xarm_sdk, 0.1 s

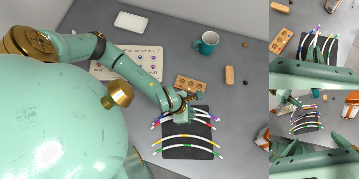R 352 -235 988, 29 78 -55, 91 -41 -9, 110. L 406 59 973, 49 -28 -83, -51 -86 -1, 8. Base. Camera 123 -71 1823, 15 36 -92, 88 -47 -4
right.set_servo_cartesian([352.3, -235.0, 988.2, -170.3, -55.9, 57.8])
right.set_gripper_position(850)
left.set_servo_cartesian([406.1, 58.6, 972.6, -179.1, -34.3, -31.1])
left.set_gripper_position(64)
base.move(0.0, 0.0, 0.0)

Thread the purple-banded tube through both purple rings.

right.set_servo_cartesian([351.9, -234.6, 988.4, -170.4, -55.9, 57.9])
left.set_servo_cartesian([382.6, 106.7, 976.7, -178.5, -35.6, -24.8])
left.set_gripper_position(0)
